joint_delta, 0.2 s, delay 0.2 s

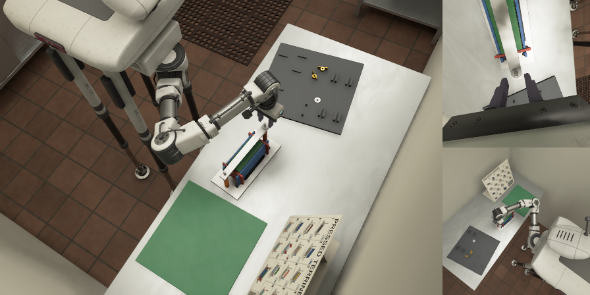R joints 59 103 -72 122 110 -99 -17, 622 23 161, 0 -1 -100, -99 13 0, 33. Torso joints 628. Base. Camera 964 -615 1416, -30 33 -89, 85 53 -9

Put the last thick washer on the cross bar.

R350524451421488526562500 B500500500
